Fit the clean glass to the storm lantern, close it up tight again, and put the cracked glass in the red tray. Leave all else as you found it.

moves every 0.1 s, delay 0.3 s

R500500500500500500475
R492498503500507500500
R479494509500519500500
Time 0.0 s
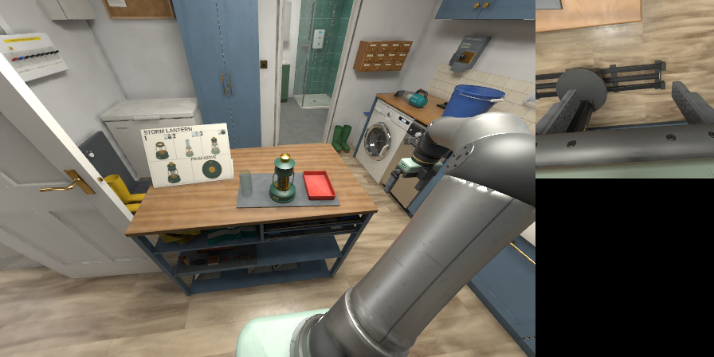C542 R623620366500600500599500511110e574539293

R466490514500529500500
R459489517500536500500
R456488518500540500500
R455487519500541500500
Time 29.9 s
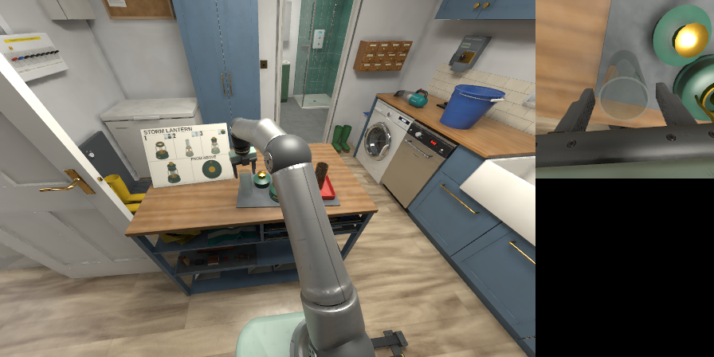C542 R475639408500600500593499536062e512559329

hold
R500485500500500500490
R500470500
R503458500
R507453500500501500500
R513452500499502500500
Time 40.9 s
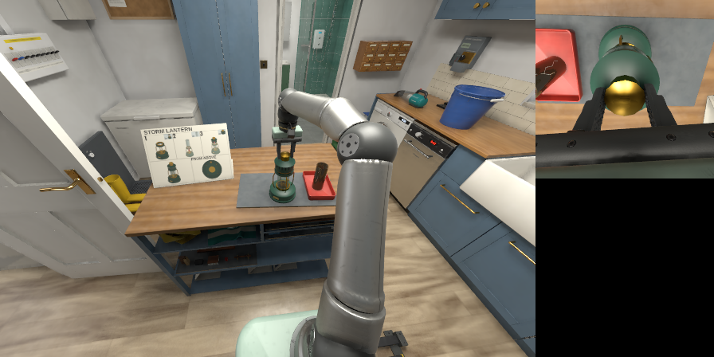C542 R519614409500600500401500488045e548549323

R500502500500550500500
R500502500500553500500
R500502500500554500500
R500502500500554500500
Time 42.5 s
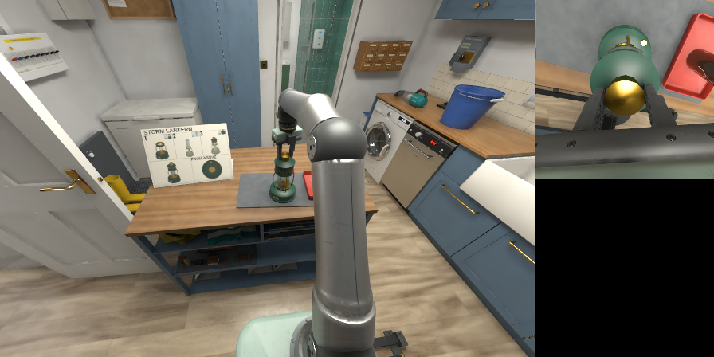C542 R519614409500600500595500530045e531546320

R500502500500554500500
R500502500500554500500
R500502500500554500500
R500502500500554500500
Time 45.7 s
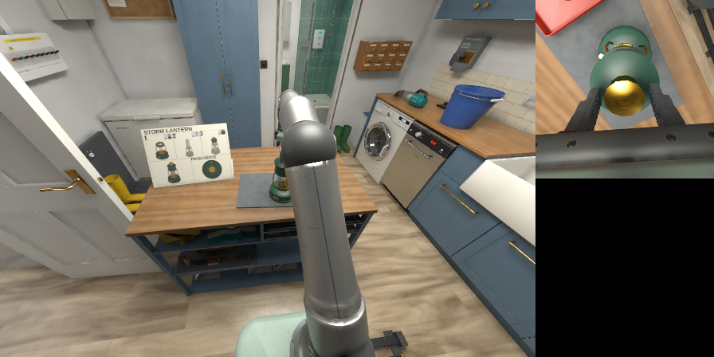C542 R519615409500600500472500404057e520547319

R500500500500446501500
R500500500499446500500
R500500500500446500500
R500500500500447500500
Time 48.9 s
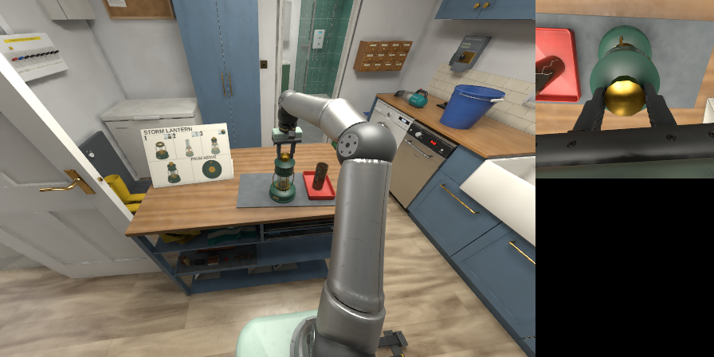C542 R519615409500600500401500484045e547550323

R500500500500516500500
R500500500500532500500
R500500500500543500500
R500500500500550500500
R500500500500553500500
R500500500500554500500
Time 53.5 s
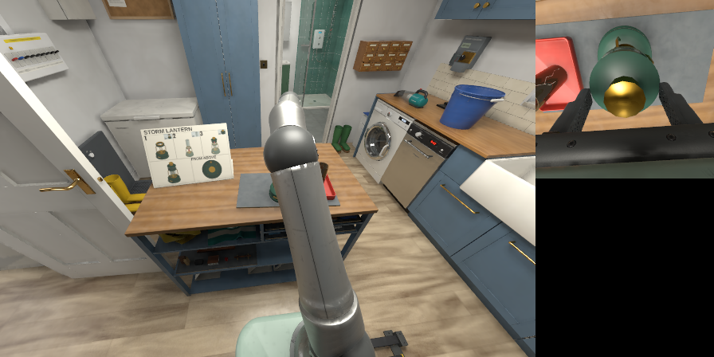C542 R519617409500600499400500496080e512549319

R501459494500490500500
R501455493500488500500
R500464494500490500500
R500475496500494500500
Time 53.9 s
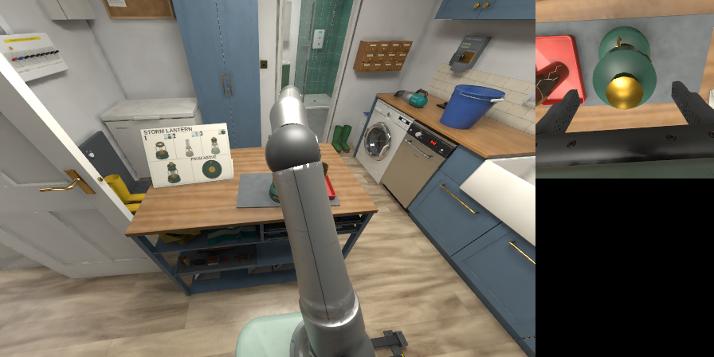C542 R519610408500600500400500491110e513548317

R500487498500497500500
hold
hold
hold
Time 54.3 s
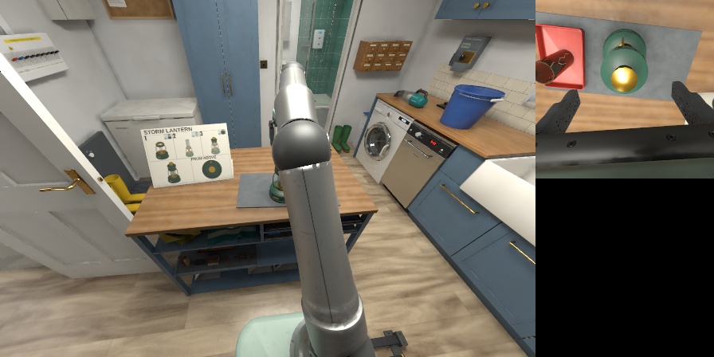C542 R520594405500600500403500477110e516545315

hold
hold
hold
hold
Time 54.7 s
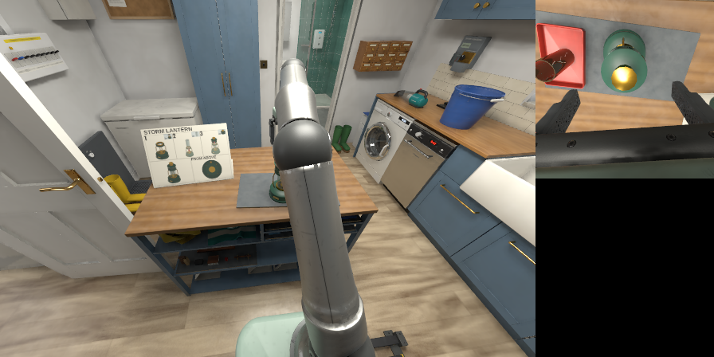C542 R520593405500600500403500476110e516545315

hold
hold
hold
hold
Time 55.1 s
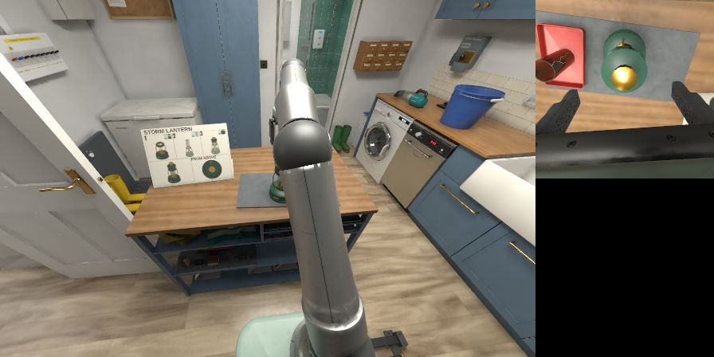C542 R520593405500600500403500476110e516545315

done
